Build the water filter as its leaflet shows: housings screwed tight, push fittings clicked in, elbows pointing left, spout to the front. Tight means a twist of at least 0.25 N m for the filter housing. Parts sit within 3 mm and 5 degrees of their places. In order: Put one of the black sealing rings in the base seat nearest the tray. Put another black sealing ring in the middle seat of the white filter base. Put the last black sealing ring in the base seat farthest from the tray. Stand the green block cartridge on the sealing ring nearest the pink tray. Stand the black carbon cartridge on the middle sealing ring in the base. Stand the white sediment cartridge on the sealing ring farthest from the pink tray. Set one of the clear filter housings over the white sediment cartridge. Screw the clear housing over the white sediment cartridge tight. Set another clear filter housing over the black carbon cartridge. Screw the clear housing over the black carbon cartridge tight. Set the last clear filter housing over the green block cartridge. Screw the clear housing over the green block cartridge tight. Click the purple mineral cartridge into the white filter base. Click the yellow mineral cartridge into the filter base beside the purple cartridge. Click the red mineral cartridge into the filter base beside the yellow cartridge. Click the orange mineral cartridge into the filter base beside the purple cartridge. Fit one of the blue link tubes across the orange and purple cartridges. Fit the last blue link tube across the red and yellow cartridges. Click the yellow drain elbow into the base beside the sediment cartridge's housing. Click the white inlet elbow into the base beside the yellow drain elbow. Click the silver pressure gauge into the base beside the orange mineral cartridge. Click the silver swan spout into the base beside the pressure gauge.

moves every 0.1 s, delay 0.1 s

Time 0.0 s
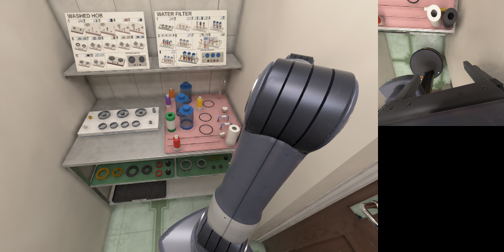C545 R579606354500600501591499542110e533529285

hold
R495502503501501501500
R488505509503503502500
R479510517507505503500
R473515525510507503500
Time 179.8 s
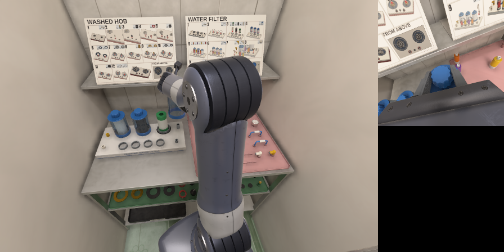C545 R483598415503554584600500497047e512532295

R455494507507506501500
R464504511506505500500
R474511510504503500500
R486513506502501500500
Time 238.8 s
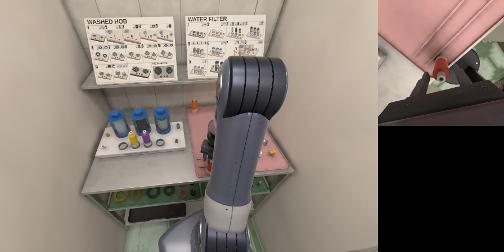C545 R529665348500600500593500462060e526534304

R500507500
R500502500
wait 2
R500499500500500500469
hold
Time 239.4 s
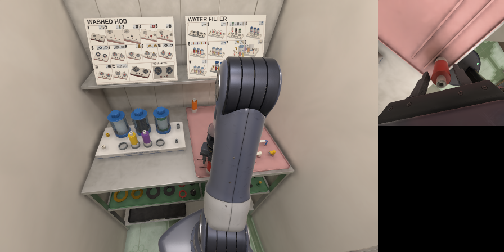C545 R529667348500600501593500462060e526535306

hold
hold
hold
hold
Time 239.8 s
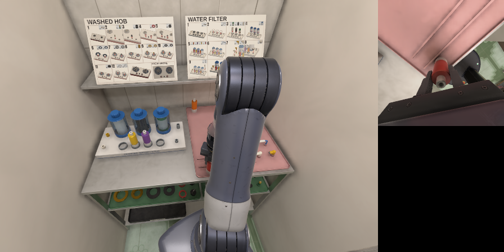C545 R529667348500600501593500462039e526535306

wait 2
R500491500
R497481500
R487474501
R475473504
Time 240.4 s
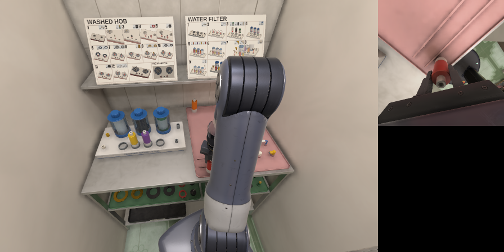C545 R528661348500600501593500462039e524532299

R463477506
R454482507499500500500
R450488507
R447491508499500501500
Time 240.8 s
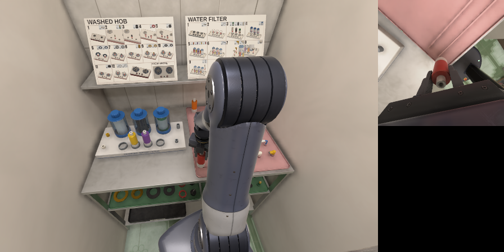C545 R511652351501600500593499462039e518531295

R447493508499500502500
R447494507
R447495507499500501500
R448496507
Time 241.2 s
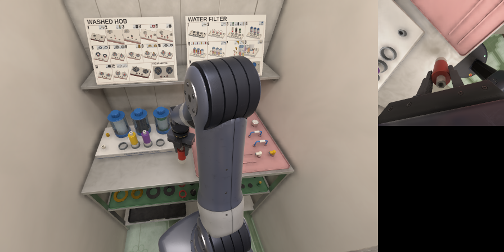C545 R490649354499600499593500462039e512532298

R447496508499500501500
R447495507499500502500
R447495507
R448496508499500501500
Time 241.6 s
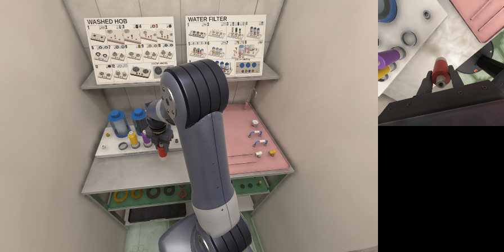C545 R467647357499600497593500462039e502536303

R448496509
R447496509499500501500
R448495508
R449496508499500501500
